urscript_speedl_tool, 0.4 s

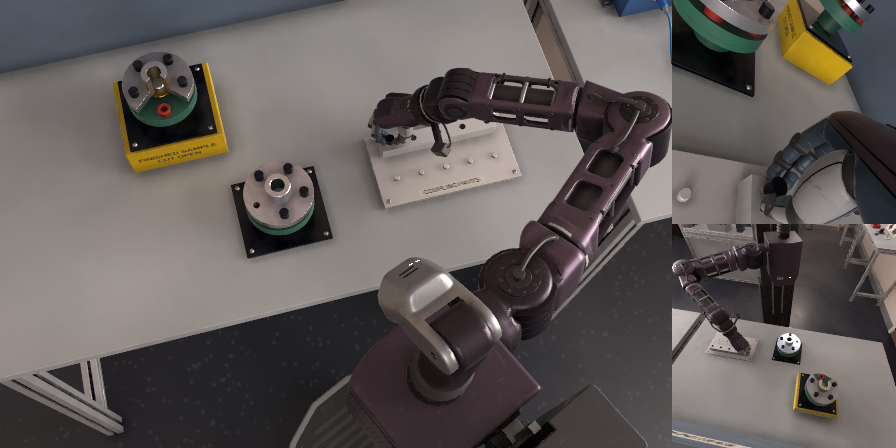R 95 1291 657, 0 100 0, -96 0 27, 10, tips 13 27 104, 20 50 105, 5 50 105, -8 33 55, -18 33 49. Base. Camera 2195, 0 93 36, 100 0 0

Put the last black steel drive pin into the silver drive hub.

speedl(in_tool([0.001, 0.000, -0.115, 0.00, 0.00, 0.00]), a=5)
rq_move(255)
set_thumb([0.000, 0.010, -0.002])
set_index([0.000, -0.007, -0.001])
set_middle([0.000, -0.005, -0.003])
set_ring([0.000, 0.000, -0.003])
set_little([0.001, 0.000, -0.006])
set_base([0.000, 0.000, 0.000])
